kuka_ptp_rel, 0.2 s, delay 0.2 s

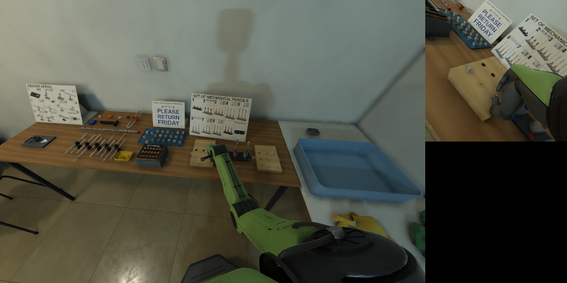R joints 26 1 71 -55 2, 651 -166 50, 9 0 -100, 100 -3 9, 7, tips 17 31 106, 18 63 108, 6 43 74, -10 40 66. Torso joints 760. Base. Head -17 45. Camera 128 -24 737, 67 -20 -71, -29 -96 0

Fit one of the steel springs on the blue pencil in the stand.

PTP_REL {A1 -0.02, A2 0.01, A3 -0.08, A4 0.09, A5 0.00}
GRIP(6.8)
SET_thumb({thumb_x 0.0, thumb_y 2.0, thumb_z 0.0})
SET_index({index_x 0.0, index_y -2.4, index_z 0.0})
